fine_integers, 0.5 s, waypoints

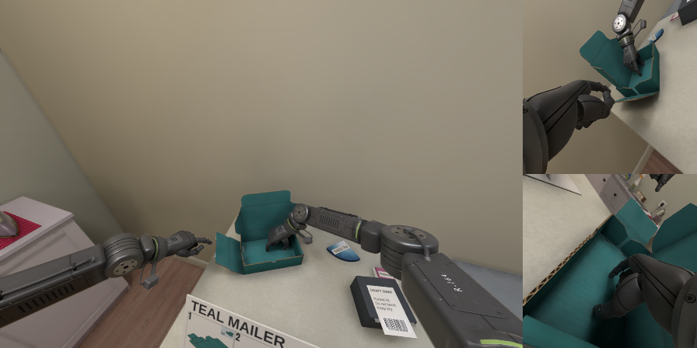R 546 -109 815, 0 0 -100, 0 100 0, 37, tips 13 6 104, 14 74 106, 5 36 62, -8 34 55, -18 31 46. L 475 168 940, 17 -18 -97, -65 72 -24, 0, tips 27 -66 79, 24 -92 102, 4 -34 54, -9 -31 49, -19 -32 46. Base. Camera 138 -8 1451, 83 -8 -55, -10 -100 0
54611,-10939,81460,-21,31384,30,3718,1286,564,10448,1355,7438,10552,525,3645,6197,-848,3406,5529,-1791,3148,4552,47468,16819,94042,-10889,28261,-3436,0,2737,-6578,7938,2431,-9249,10202,423,-3424,5353,-866,-3126,4936,-1879,-3189,4582,0,0,0

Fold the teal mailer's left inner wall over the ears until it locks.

54648,-10944,80655,-32,31414,-146,3730,1312,551,10455,1320,7399,10555,527,3647,6207,-859,3411,5510,-1768,3153,4535,48356,13310,93400,-12125,27693,-3359,0,2682,-6571,7927,2398,-9323,10173,422,-3392,5391,-873,-3119,4931,-1867,-3194,4584,-1,5,-2
